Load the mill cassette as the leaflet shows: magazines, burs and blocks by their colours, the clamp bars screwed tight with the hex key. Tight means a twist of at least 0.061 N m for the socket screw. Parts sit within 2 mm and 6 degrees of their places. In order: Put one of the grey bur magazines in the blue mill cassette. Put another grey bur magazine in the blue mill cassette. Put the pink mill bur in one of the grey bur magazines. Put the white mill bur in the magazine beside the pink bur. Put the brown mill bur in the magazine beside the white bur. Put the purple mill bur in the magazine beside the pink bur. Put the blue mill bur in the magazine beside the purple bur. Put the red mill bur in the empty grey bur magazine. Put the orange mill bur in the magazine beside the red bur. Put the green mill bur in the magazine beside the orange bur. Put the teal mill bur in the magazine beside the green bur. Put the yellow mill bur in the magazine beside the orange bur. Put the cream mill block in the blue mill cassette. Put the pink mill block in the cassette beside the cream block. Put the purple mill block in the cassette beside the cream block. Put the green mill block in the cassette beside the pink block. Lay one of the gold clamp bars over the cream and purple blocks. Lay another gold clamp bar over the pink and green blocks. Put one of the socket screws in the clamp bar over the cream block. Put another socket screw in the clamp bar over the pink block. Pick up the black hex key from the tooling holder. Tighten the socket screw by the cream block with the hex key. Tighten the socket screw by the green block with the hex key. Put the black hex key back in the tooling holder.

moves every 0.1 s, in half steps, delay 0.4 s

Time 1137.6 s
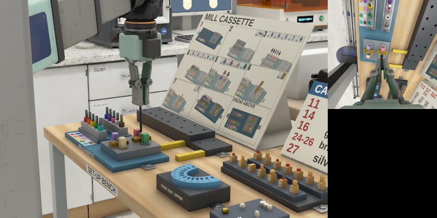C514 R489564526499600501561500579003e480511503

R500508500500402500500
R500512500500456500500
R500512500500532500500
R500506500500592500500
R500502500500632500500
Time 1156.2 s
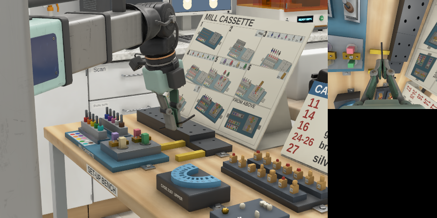C514 R506581529507597524578480560004e493528491

hold
R500504500
hold
hold
R500500500
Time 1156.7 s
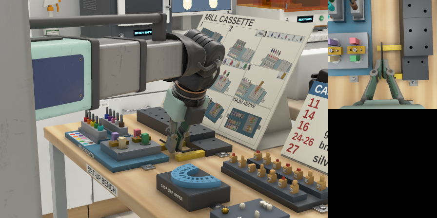C514 R507590525479590537587499550004e504537483

R500500500500500500511
hold
hold
hold
hold
hold
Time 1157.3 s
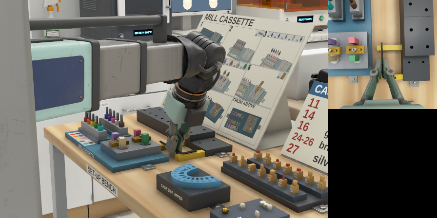C514 R507590525479591537586499550004e504537484

R500484500
R500456500
R494426501496500498540
R486406500487500493540
R470400501479502488540
R454402501474502487540
